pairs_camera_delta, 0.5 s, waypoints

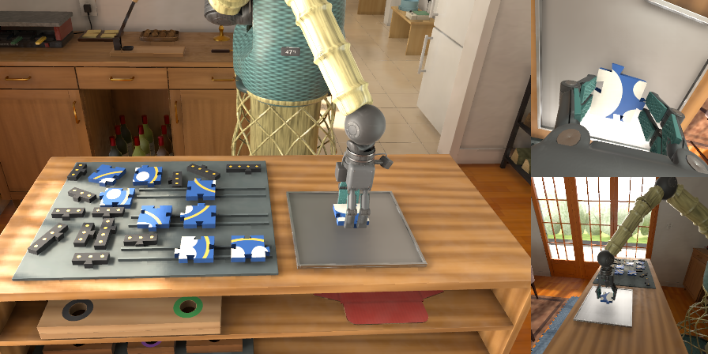R 207 82 1131, -2 84 54, 5 54 -84, 79. Base. Camera 725, 2 -84 -53

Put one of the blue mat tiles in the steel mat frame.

position x=+3 y=+20 z=+15 rotation rx=-0.7 ry=-0.5 rz=-0.2 grip=-9 | base forward=+0 left=+0 turn_left=+0.0
